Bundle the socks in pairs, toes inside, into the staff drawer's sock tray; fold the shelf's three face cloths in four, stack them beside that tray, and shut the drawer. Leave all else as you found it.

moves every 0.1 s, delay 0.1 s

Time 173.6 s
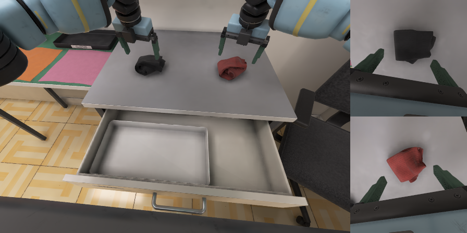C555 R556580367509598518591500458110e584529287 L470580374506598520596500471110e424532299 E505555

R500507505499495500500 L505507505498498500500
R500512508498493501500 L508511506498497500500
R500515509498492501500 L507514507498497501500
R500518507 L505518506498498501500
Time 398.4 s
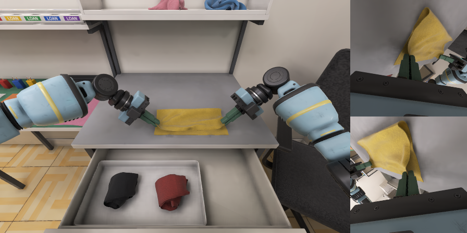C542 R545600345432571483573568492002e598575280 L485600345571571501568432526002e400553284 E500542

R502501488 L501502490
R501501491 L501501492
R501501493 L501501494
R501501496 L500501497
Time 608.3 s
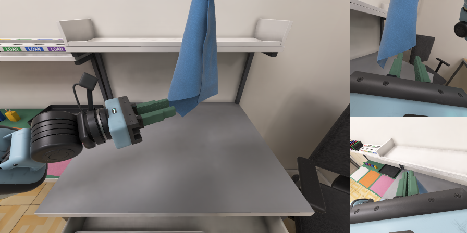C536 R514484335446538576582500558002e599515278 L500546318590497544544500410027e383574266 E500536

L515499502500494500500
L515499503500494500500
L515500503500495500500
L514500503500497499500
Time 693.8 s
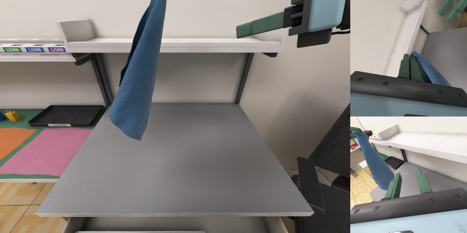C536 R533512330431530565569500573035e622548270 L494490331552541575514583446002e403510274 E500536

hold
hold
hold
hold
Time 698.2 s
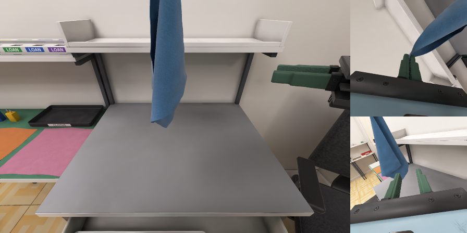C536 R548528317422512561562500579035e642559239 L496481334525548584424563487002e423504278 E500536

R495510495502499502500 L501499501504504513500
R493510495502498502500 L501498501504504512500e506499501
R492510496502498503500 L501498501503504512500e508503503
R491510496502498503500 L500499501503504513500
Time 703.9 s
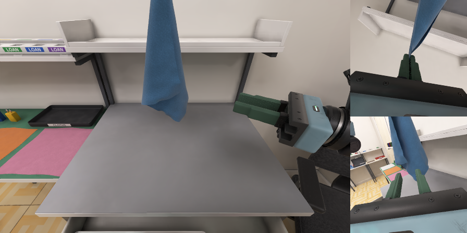C536 R532541313414498551551500586032e638570243 L495479335530553580405520523002e428507281 E500536

R491500502500497500500 L497500501496508498500
R492500502500497500500 L497500500496508498500
R492501502500497500497 L497499499497508499500
R492501502500497500500 L497499500497508499500
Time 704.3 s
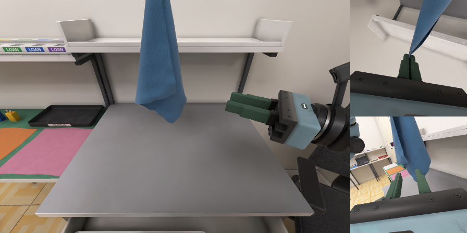C536 R528541313412498547547500588029e635572247 L494479335541556572409524533002e426509282 E500536

R491501502500497500500 L498500500496508498500
R492500502500497500500 L498500500496508498500
R492500502500497500500e495500508 L497500500496508498500
R492501502500497500500 L497499500497508498500
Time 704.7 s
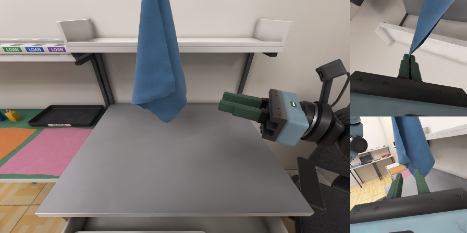C536 R524541314410498543543500590029e632574251 L493479335550558564414528542002e425510282 E500536

R491501502500497500497 L497499500497508498500
R491501502500497500500 L497499500496508498500
R491500502500497500500 L497500499496508499500
R492500502500497500500 L497500499497507499500
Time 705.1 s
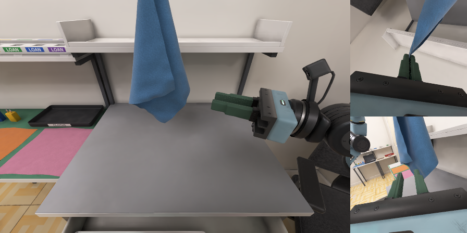C536 R520541315408498539539500592026e630575254 L491478335559560554420533550002e425511282 E500536

R492501502500497500500 L497499499497507498500
R492501502500497500500 L497499500496507498500
R493500502500498500500 L497499500497507499500
R495500501500498500500 L497499500498505499500
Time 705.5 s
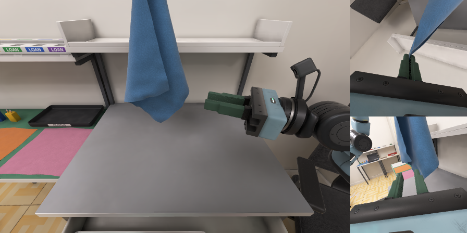C536 R517542316406498535535500594026e626577258 L490478335565561544427537557002e425511282 E500536

R497500500 L498499499498504499500
R498500500
L500500500
hold
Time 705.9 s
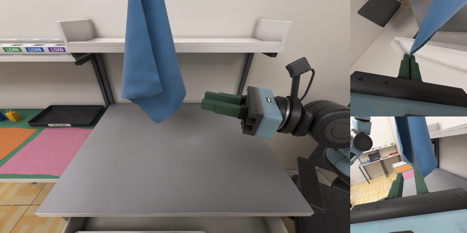C536 R515542316406498533533500594026e625578259 L489478335568562540430539559002e426510282 E500536

hold
hold
hold
hold
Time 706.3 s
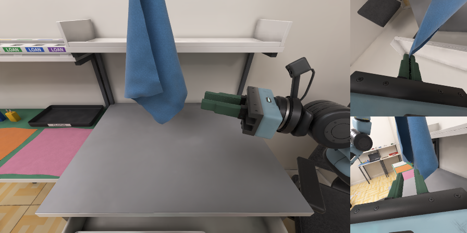C536 R515542316406498533533500594026e625578259 L489478335568562540430539559002e426510282 E500536

hold
hold
hold
hold
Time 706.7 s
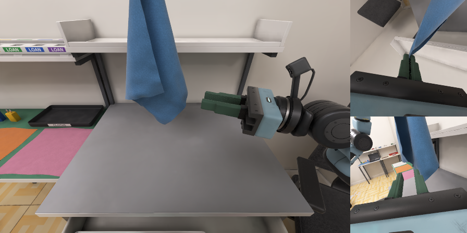C536 R515542316406498533533500594026e625578259 L489478335568562540430539559002e426510282 E500536

hold
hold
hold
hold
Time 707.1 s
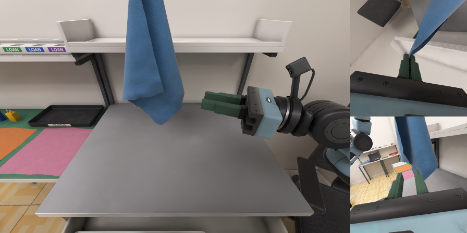C536 R515542316406498533533500594026e625578259 L489478335568562540430539559002e426510282 E500536

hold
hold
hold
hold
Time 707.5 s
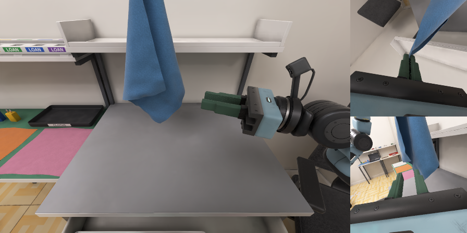C536 R515542316406498533533500594026e625578259 L489478335568562540430539559002e426510282 E500536

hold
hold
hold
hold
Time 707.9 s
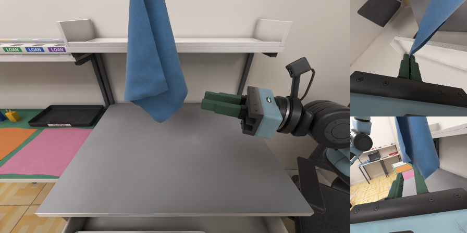C536 R515542316406498533533500594026e625578259 L489478335568562540430539559002e426510282 E500536

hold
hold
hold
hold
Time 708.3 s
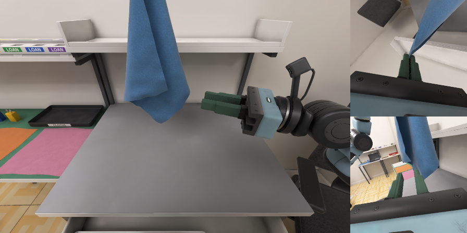C536 R515542316406498533533500594026e625578259 L489478335568562540430539559002e426510282 E500536

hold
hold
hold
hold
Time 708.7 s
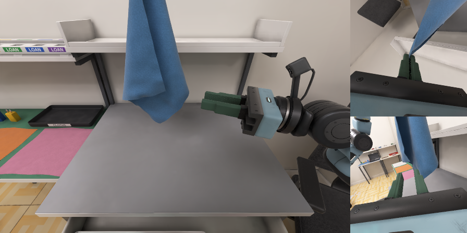C536 R515542316406498533533500594026e625578259 L489478335568562540430539559002e426510282 E500536

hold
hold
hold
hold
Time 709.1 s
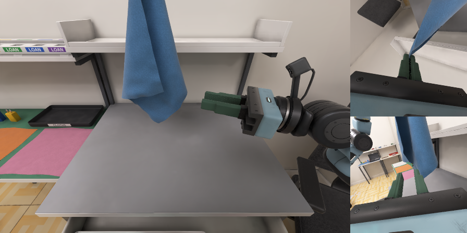C536 R515542316406498533533500594026e625578259 L489478335568562540430539559002e426510282 E500536

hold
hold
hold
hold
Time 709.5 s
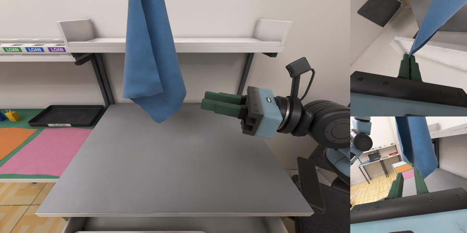C536 R515542316406498533533500594026e625578259 L489478335568562540430539559002e426510282 E500536

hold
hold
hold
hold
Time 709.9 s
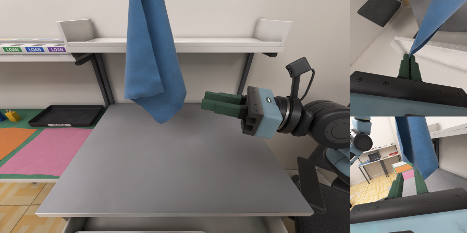C536 R515542316406498533533500594026e625578259 L489478335568562540430539559002e426510282 E500536

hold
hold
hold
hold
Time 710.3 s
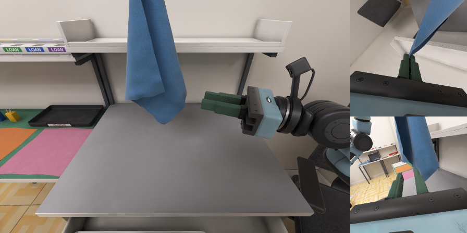C536 R515542316406498533533500594026e625578259 L489478335568562540430539559002e426510282 E500536

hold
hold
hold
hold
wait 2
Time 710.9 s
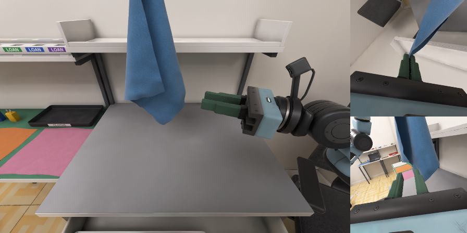C536 R515542316406498533533500594026e625578259 L489478335568562540430539559002e426510282 E500536

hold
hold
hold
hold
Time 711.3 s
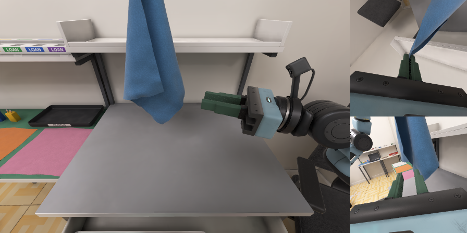C536 R515542316406498533533500594026e625578259 L489478335568562540430539559002e426510282 E500536

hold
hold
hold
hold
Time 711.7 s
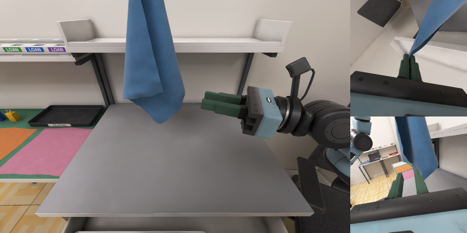C536 R515542316406498533533500594026e625578259 L489478335568562540430539559002e426510282 E500536

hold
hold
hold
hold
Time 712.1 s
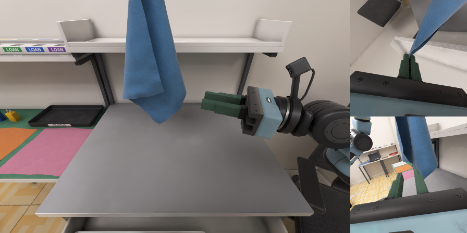C536 R515542316406498533533500594026e625578259 L489478335568562540430539559002e426510282 E500536

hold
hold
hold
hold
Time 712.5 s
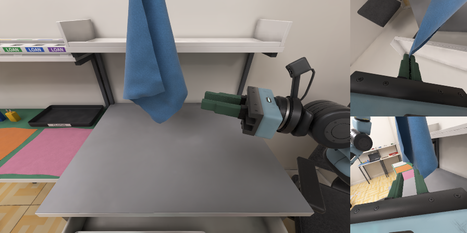C536 R515542316406498533533500594026e625578259 L489478335568562540430539559002e426510282 E500536

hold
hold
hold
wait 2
R497500502500498500500
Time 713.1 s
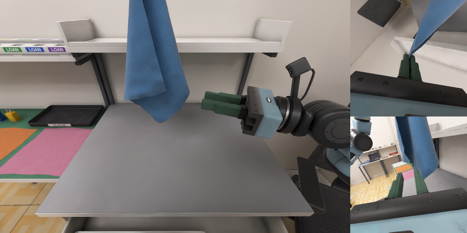C536 R515542316406498533533500594026e625578259 L489478335568562540430539559002e426510282 E500536

R494500504500496500500
R491499505500495500500
R489498505499493500500
R487498506500492500500
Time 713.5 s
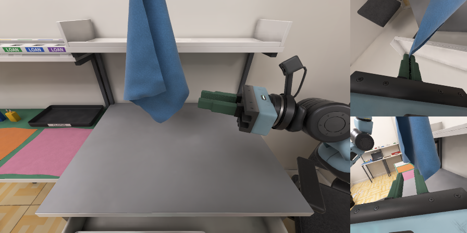C536 R513542317404498529529500596026e621580262 L489478335568562540430539559002e426510282 E500536

R486498507500491500500
R485498507500491500500
R486498507500491500500
R487498507500491500500
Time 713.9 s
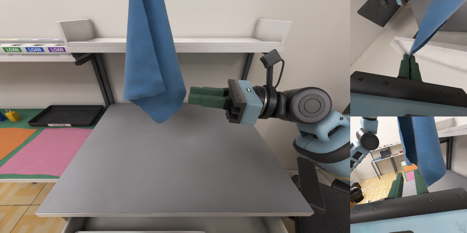C536 R507541320401498516516500599026e612582269 L489478335568562540430539559002e426510282 E500536

R488498506500492499500
R490499505500494499500
R493499503500496500500
hold
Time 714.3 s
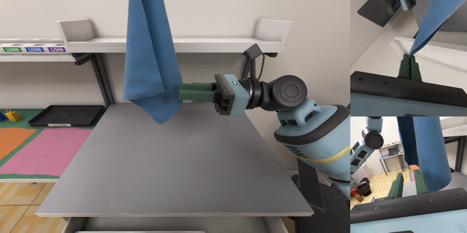C536 R502540323400499504504500600026e604583275 L489478335568562540430539559002e426510282 E500536

hold
R500500500500500500500
hold
hold
hold
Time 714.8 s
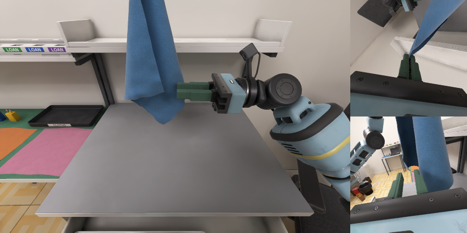C536 R501540323400498503503500600026e602583276 L489478335568562540430539559002e426511282 E500536

hold
hold
hold
hold
hold
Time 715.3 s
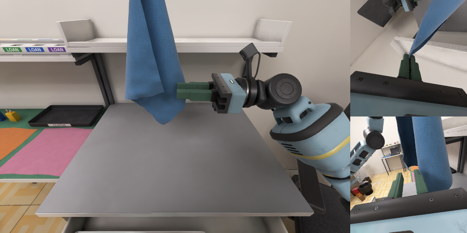C536 R501540323400498503503500600026e602583276 L489478335568562540430539559002e426510282 E500536

hold
hold
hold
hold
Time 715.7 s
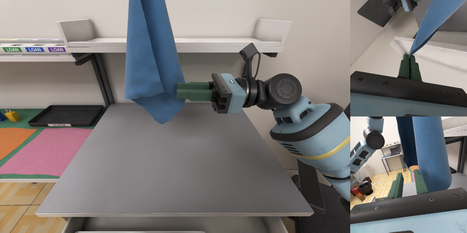C536 R501540323400498503503500600026e602583276 L489478335568562540430539559002e426510282 E500536

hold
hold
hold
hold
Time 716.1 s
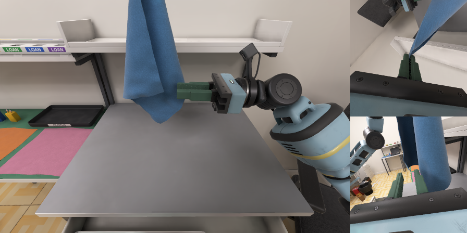C536 R501540323400498503503500600026e602583276 L489478335568562540430539559002e426510282 E500536

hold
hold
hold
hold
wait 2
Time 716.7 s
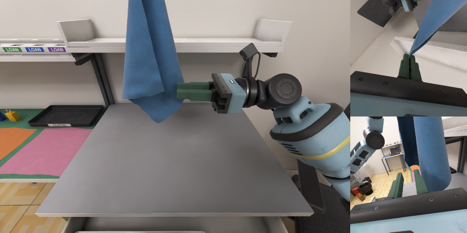C536 R501540323400498503503500600026e602583276 L489478335568562540430539559002e426510282 E500536

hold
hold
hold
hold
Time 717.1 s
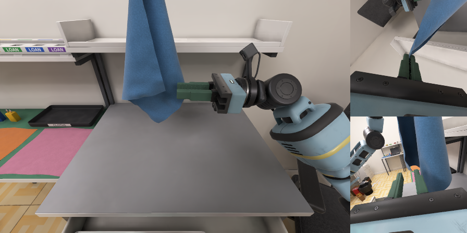C536 R501540323400498503503500600026e602583276 L489478335568562540430539559002e426510282 E500536

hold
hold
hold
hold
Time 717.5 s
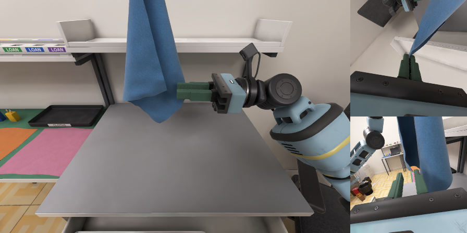C536 R501540323400498503503500600026e602583276 L489478335568562540430539559002e426510282 E500536

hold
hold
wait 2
R497500501
R494500501
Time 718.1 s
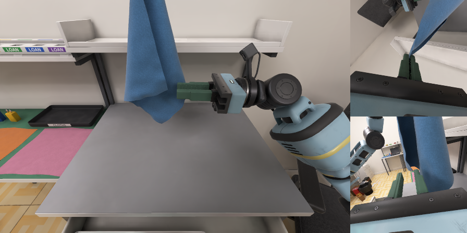C536 R501540323400498503503500600026e602583276 L489478335568562540430539559002e426510282 E500536

R490500501e496496504
R488500501
R487500501
R486501502
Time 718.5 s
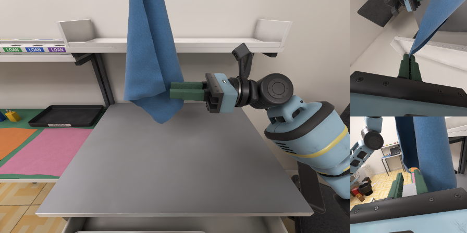C536 R497540324400498503503500600026e600582277 L489478335568562540430539559002e426511282 E500536

R486500502
R487500502
R490500501
R493500500
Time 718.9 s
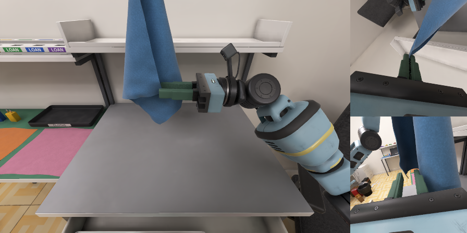C536 R491540324400498502502500600026e596582280 L489478335568562540430539559002e426511282 E500536

R496500500
hold
hold
hold
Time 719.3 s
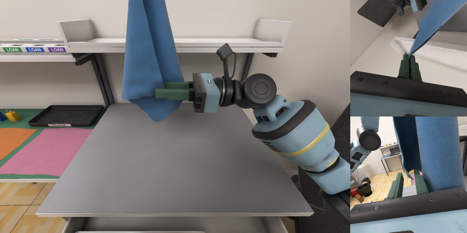C536 R490540324400498503503500600026e595581280 L489478335568562540430539559002e426511282 E500536

hold
hold
hold
hold
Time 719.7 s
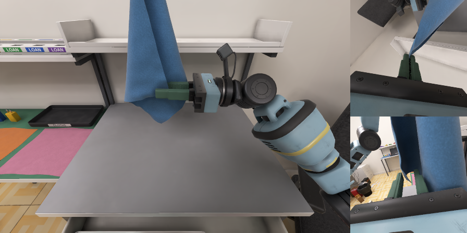C536 R490540324400498503503500600026e595581280 L489478335568562540430539559002e426511282 E500536

hold
hold
hold
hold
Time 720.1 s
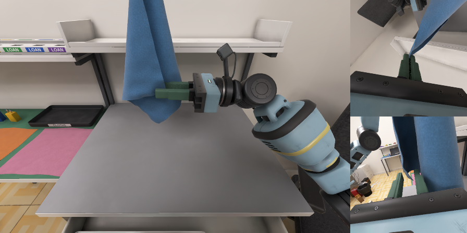C536 R490540324400498503503500600026e595581280 L489478335568562540430539559002e426511282 E500536

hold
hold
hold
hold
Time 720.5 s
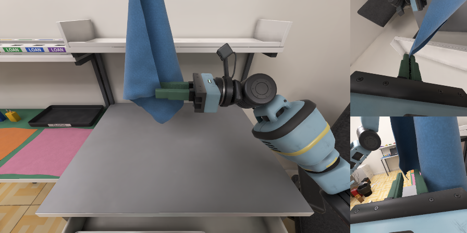C536 R490540324400498503503500600026e595581280 L489478335568562540430539559002e426511282 E500536

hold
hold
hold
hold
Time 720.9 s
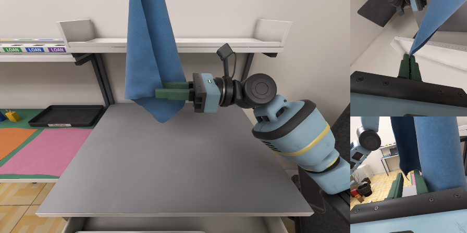C536 R490540324400498503503500600026e595581280 L489478335568562540430539559002e426511282 E500536

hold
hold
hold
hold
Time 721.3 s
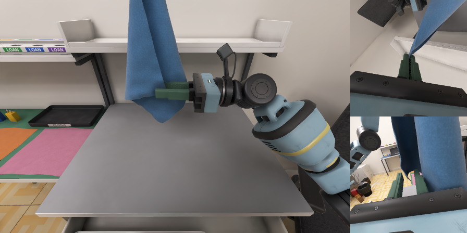C536 R490540324400498503503500600026e595581280 L489478335568562540430539559002e426511282 E500536

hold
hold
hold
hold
